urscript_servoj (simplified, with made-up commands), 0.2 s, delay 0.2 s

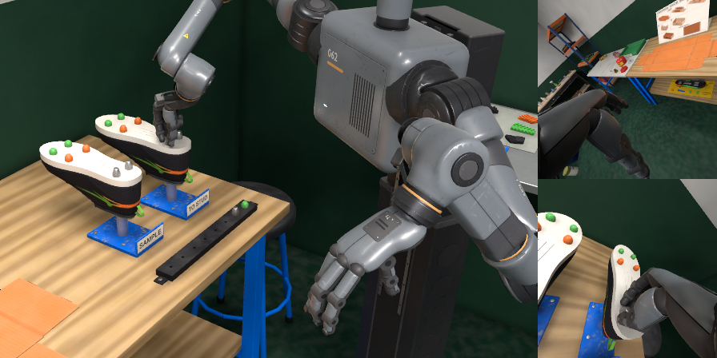R joints 87 109 -111 132 -125 82 -50, 352 -413 197, 1 0 -100, 14 -99 0, 12, tips 17 32 124, 25 60 125, 6 60 125, -13 40 67. L joints -6 50 42 131 65 -102 10, 412 472 383, 0 0 -100, -100 0 0, 96, tips 17 13 122, 29 -106 123, 6 -107 125, -18 -107 121. Torso joints 749. Base. Camera 879 1078 978, -42 -77 -49, -89 45 5
right: servoj([1.5119, 1.9105, -1.9344, 2.3035, -2.1750, 1.4328, -0.8805])
right: rq_move(224)
right: set_thumb([0.017, 0.032, 0.124])
right: set_index([0.025, 0.060, 0.125])
right: set_middle([0.006, 0.060, 0.125])
right: set_ring([-0.013, 0.040, 0.067])
left: servoj([-0.1021, 0.8814, 0.7271, 2.2836, 1.1259, -1.7788, 0.1713])
left: rq_move(0)
left: set_thumb([0.017, 0.013, 0.122])
left: set_index([0.029, -0.106, 0.123])
left: set_middle([0.006, -0.107, 0.125])
left: set_ring([-0.018, -0.107, 0.121])
set_torso([0.749])
set_base([0.000, 0.000, 0.0000])

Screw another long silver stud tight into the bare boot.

right: servoj([1.5059, 1.8717, -1.9300, 2.2738, -2.1346, 1.4684, -0.8027])
right: rq_move(255)
right: set_thumb([0.017, 0.043, 0.121])
right: set_index([0.024, 0.054, 0.124])
right: set_middle([0.006, 0.055, 0.123])
right: set_ring([-0.013, 0.040, 0.065])
left: servoj([-0.1014, 0.8821, 0.7247, 2.2817, 1.1247, -1.7772, 0.1712])
